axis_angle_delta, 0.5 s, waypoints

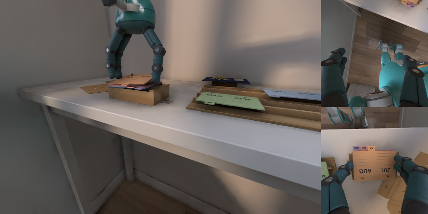R 455 143 61, -14 6 -99, 22 97 2, 94, tips 0 -58 146, 12 53 147, -12 55 147. L 262 252 204, 0 0 -100, 0 -100 0, 126, tips 0 75 145, 12 -74 147, -12 -74 147. Base. Camera 185 20 89, 91 20 -35, 22 -98 0

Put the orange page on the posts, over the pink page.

right position: 0.0 0.1 0.0; rotation: -0.16 -0.36 -0.92 0.1; gripper: 9.3; thumb: 0.0 0.3 0.0; index: 0.0 0.0 0.0; middle: 0.0 -0.1 0.0
left position: 0.0 0.0 0.0
base: 0.0 0.0 0.0
